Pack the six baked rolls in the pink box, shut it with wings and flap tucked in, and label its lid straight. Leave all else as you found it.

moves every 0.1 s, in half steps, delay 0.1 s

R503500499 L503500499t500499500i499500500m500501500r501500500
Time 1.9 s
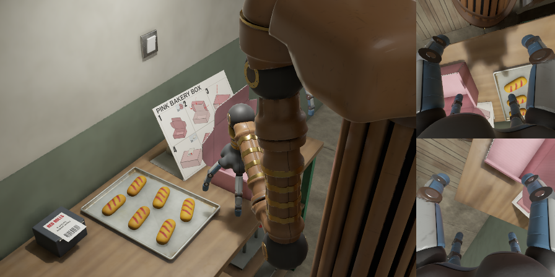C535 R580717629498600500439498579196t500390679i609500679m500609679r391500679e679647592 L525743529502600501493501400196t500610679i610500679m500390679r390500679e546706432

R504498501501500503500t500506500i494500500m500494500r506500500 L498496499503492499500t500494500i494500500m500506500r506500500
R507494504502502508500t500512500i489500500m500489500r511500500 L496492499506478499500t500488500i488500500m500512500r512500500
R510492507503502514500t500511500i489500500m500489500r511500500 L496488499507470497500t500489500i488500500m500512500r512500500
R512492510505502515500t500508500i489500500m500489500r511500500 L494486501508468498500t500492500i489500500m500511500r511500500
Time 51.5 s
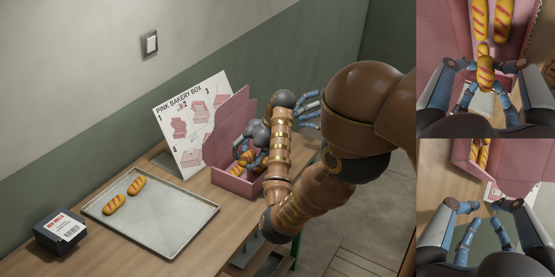C535 R592733626418556514473442577042t500469679i530500679m500530679r470500679e718708539 L536744572465592517592531522056t500538679i538500679m500463678r462500679e548723466

hold
L499498499
L499500499498500496500
L497510497492500488500
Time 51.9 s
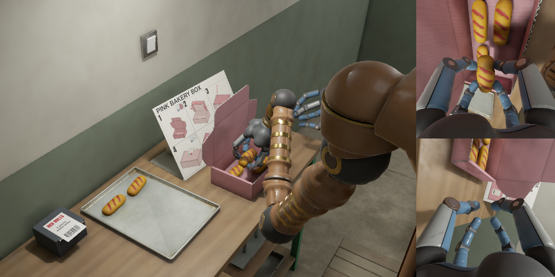C535 R592733626418556514473442577042t500469679i530500679m500530679r470500679e718708539 L536744572466592517593530522056t500538679i538500679m500463678r462500679e548723466

L494522497486500479500
L493528499482500475500
L492528500482500472500
L493530499480500471500e456470533
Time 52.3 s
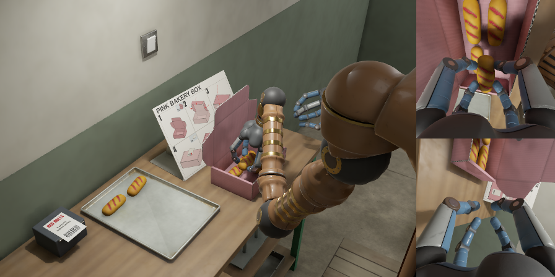C535 R592733626418556514473442577042t500469679i530500679m500530679r470500679e718708539 L536748572479597508596519520056t500538679i538500679m500463678r462500679e546720470

L494530497480500471500e443466529
L491532495485500475500e463474523
L497538494489500479500e485484516
L500540494494500486500
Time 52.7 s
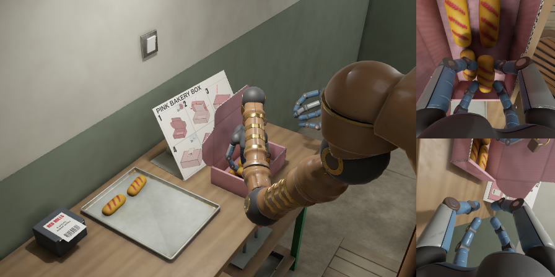C535 R592733626418556514473442577042t500469679i530500679m500530679r470500679e718708539 L535756572499600494598502518056t500538679i538500679m500463678r462500679e538714476

L501538493495500493500
L501534493497500494500
L501528496
L500516494
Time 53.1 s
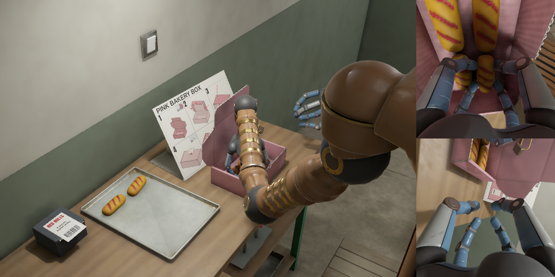C535 R592733626418556514473442577042t500469679i530500679m500530679r470500679e718708539 L536765571507599489598495518056t500538679i538500679m500463678r462500679e538714476

hold
hold
hold
Li501500500m500499500r499500500
L499500499499500499500t500505500i506500501m500495501r495500500
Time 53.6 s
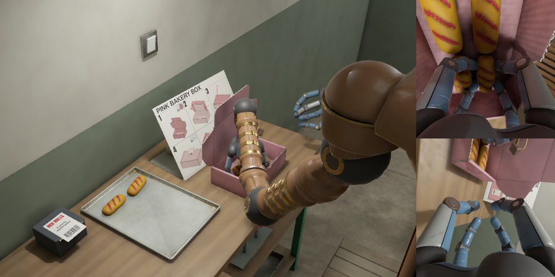C535 R592733626418556514473442577042t500469679i530500679m500530679r470500679e718708539 L536767571507599489598495518055t500538679i537500678m500463678r462500679e538715475

Lt500510500i510500501m500490501r491500500
Lt500510500i512500501m501489501r491500500
Li512500501m501490500
Li511499501m501492500
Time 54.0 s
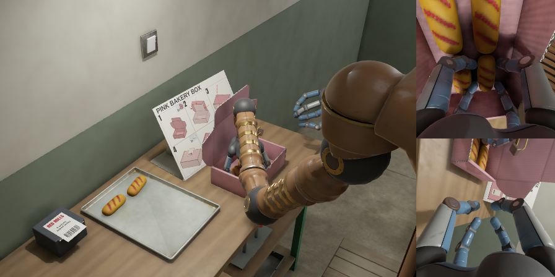C535 R592733626418556514473442577042t500469679i530500679m500530679r470500679e718708539 L536767571507599489598495518071t500547679i542500678m499456679r454500679e538714476

Li511499501m500494500
Li510499502m500496500
L499488499501500501500i510499502
L497466500502500504500m500501500
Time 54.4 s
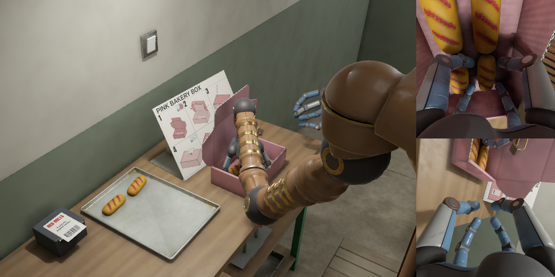C535 R592733626418556514473442577042t500469679i530500679m500530679r470500679e718708539 L536767571507599489598495518081t500549679i547500677m500448679r451500679e538714476

L497448503505500510500i502500501m500503500
L499440501509500514500i496501500
L501446499513500518500i494501499
L504456496518500525500
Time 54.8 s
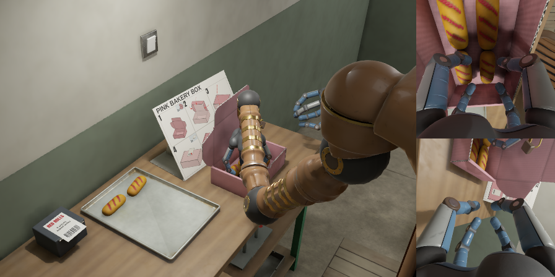C535 R592733626418556514473442577042t500469679i530500679m500530679r470500679e718708539 L535757572501600493598500518080t500549679i554500680m500450679r451500679e538714476

L505464494520500529500
L505466494518500530500
L501468490520500529500e507518474
L495468482521498530500e507522463
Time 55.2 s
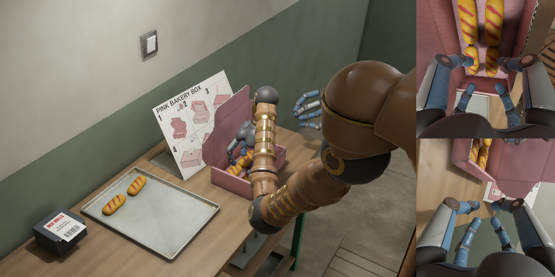C535 R592733626418556514473442577042t500469679i530500679m500530679r470500679e718708539 L535748572480598508596518519079t500549679i550500679m500450679r451500679e541719470

L482472464521498527500
L462476443522498523500
L448482427521496522500
L442484419521496522500
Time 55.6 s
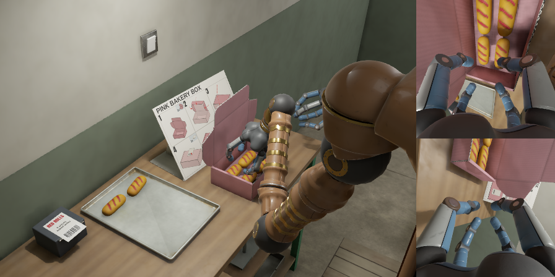C535 R592733626418556514473442577042t500469679i530500679m500530679r470500679e718708539 L530742565461589523591533525079t500549679i550500679m500450679r451500679e545726457

L437486418521496522500
L430486422521496519500
L422490428518494516500
L413494438513494512500
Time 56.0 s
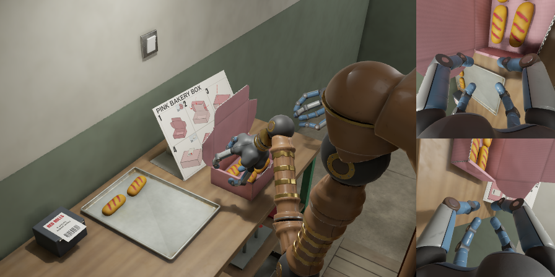C535 R592733626418556514473442577042t500469679i530500679m500530679r470500679e718708539 L516738549449578536585541533079t500549679i550500679m500450679r451500679e560734433

L405500453509494508500
L398506466506494503500
L394510479501494496500
L394514494498496490500
